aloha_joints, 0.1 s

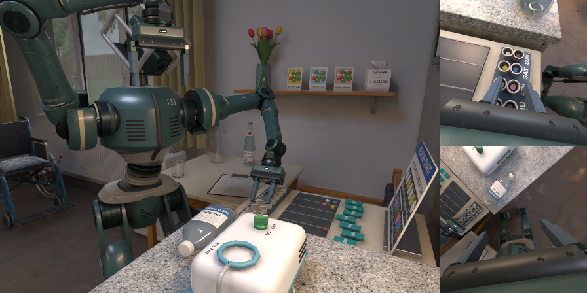R joints 152 20 -110 87 -33 99 -119, 347 -64 1284, 0 0 -100, 0 -100 0, 110. L joints 27 100 -61 128 123 -25 112, 327 279 894, 32 -62 -72, -90 -43 -3, 46. Torso joints 392. Base. Camera 999 -333 1287, -81 54 -23, 56 83 0
[0.471, 1.746, -1.062, 2.239, 2.152, -0.442, 1.956, 0.41, 2.656, 0.342, -1.925, 1.518, -0.580, 1.731, -2.074, 1.00, 0.392, 0.000, 0.000, 0.000]

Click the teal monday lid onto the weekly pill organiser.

[0.470, 1.747, -1.054, 2.239, 2.144, -0.448, 1.970, 0.42, 2.655, 0.342, -1.925, 1.517, -0.580, 1.731, -2.074, 1.00, 0.392, 0.000, 0.000, 0.000]
